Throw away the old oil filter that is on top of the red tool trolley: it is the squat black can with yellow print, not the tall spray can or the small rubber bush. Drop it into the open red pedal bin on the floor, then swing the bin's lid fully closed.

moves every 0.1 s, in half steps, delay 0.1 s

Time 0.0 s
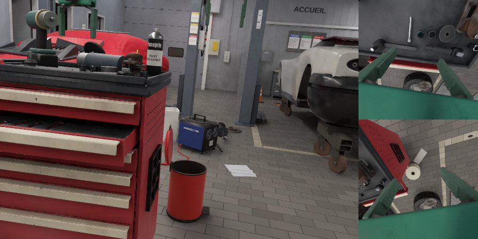C513 R537475499500600500598500479104e556435410 L415495494500600500598500479104e444452406

hold
B501499501
B504496505
B509493509
B514489514
B518486519
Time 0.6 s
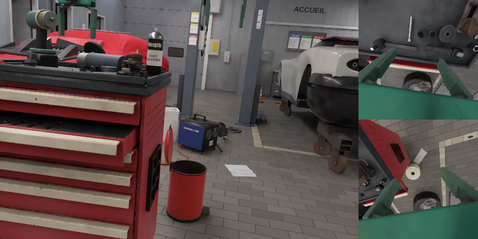C513 R537475501500600500598500481104e557435412 L415495494500600500598500481104e445452407

B522482524
B526479527
B531475532
B535473536
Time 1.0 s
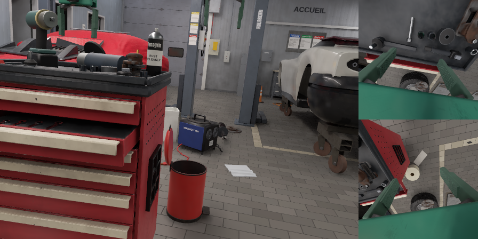C513 R536475510500600500599500487104e563435422 L416495495500600500599500487104e451452410

B539470540
B542468543
B546465547
B549463550
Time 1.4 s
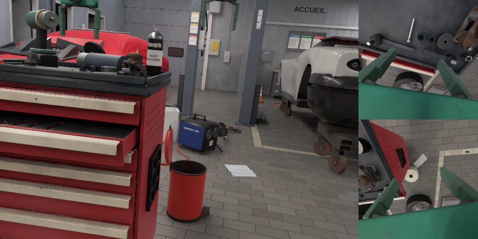C513 R535475525500600500600500499104e571435441 L417495496500600500600500499104e461452416

B551461552
B553460555
B556458557
B557457558
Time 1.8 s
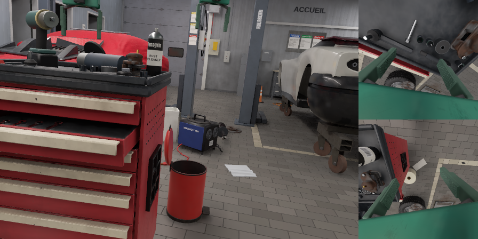C513 R530475545500600500599500514104e579435468 L417495499500600500599500514104e474452426

B559456560
B560456561
B561455562
B561454563
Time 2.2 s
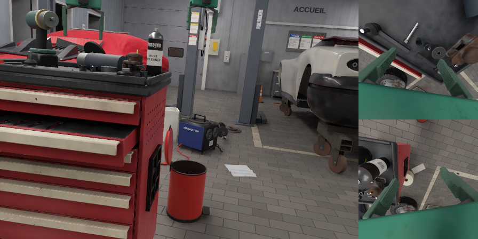C513 R520475567500600500595500531104e582435499 L418495501500600500595500531104e486452440

B560455562
B560456561
B559456560
B558456559
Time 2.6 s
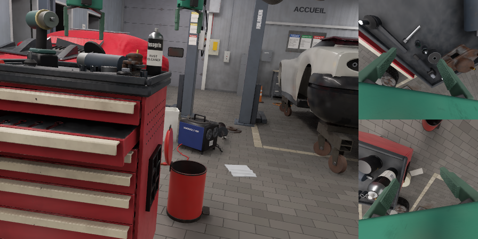C513 R506475587500600500588500548104e579435532 L418495504500600500588500548104e496452456

B557457558
B555459557
B553461554
B550462551
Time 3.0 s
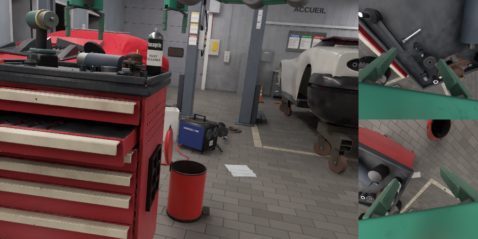C513 R490475604500600500578500563104e572435562 L417495507500600500578500562104e503452473

B547464548
B544466545
B540469542
B537471539
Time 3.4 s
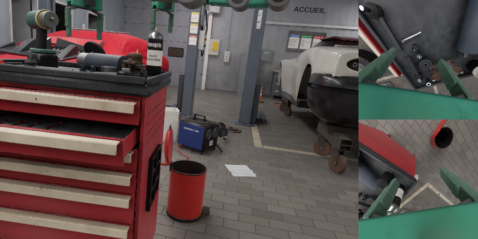C513 R474475616500600500568500573104e561435586 L416495509500600500568500573104e506452488

B533474535
B529477530
B525480526
B520484521
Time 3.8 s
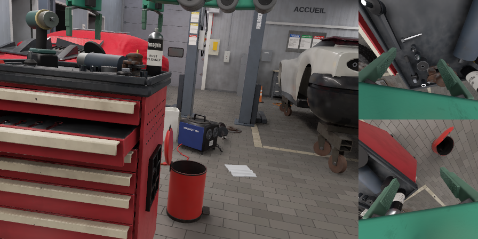C513 R462475623500600500560500580104e551435602 L415495510500600500560500580104e507452499

B516487517
B511491512
B507494507
hold
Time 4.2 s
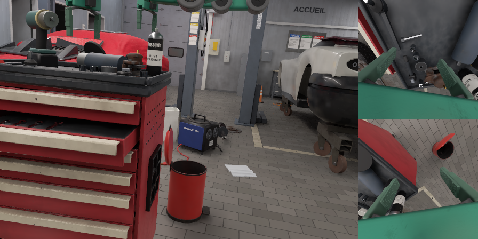C513 R455475626500600500556500583104e546435610 L415495511500600500556500583104e507452504

hold
hold
hold
hold
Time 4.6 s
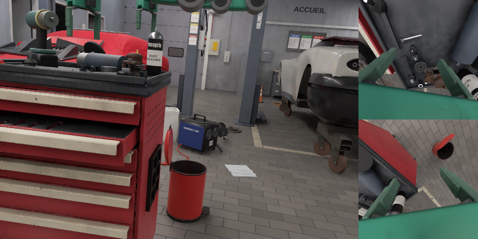C513 R455475626500600500555500583104e545435611 L415495511500600500556500583104e507452505

R497506484501490498500
R492514464503478499495
R488526433503460497500
R485534414504448495491
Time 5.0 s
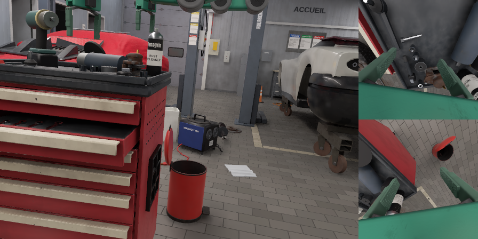C513 R454477621501600501547499588104e545435609 L415495511500600500556500583104e507452505

R483538400502440492500
R482540396502440492491
R484540397503440490500
R487542395501442490500
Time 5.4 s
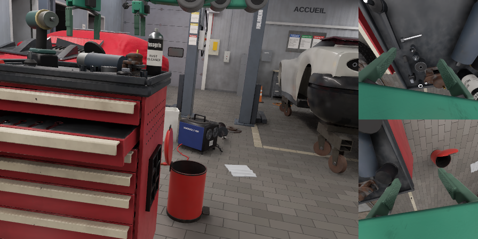C513 R451485601505600504507495600094e542434601 L415495511500600500556500583104e507452505

R489542396499442489500
R493542395499444489500
R496542398499446489500
R500540406497450491500
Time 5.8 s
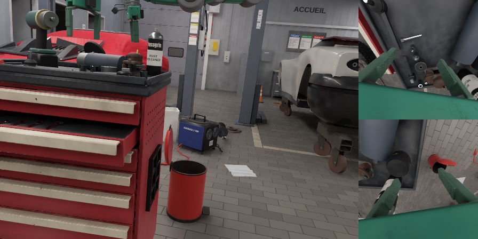C513 R449493580511599508466496594094e536430591 L415495511500600500556500583104e507452505

R502532427496462492500
R502520453497476495500
R501510477499488497500
hold
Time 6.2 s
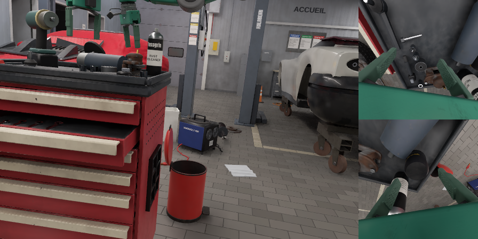C513 R449499566514598510445500583094e531424583 L415495511500600500556500583104e507452505

hold
hold
hold
R500516500
R502536501
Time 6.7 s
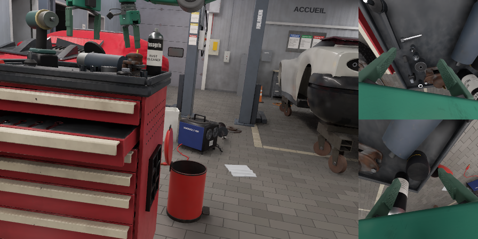C513 R449499566514599510444500583094e531424583 L415495511500600500556500583104e507452505

R506556502
R507564504
R507562504
R507554504500500500486
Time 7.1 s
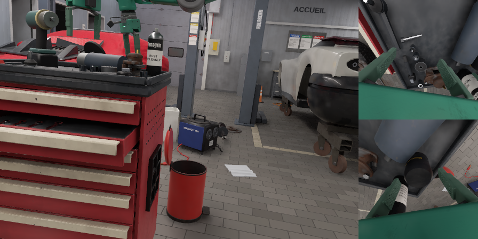C513 R450509567515598510444500583094e531426583 L415495511500600500556500583104e507452505

R505540504
R503528503
R501516503
hold
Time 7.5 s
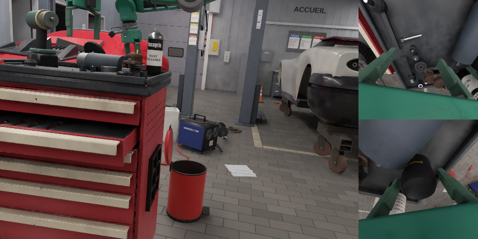C513 R452518567515598510444500583088e530426583 L415495511500600500556500583104e507452505

hold
R500500500500500500476
hold
hold
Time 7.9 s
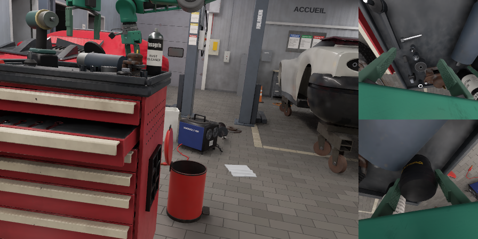C513 R452519568514598510444500583075e529426583 L415495511500600500556500583104e507452505

hold
hold
hold
hold
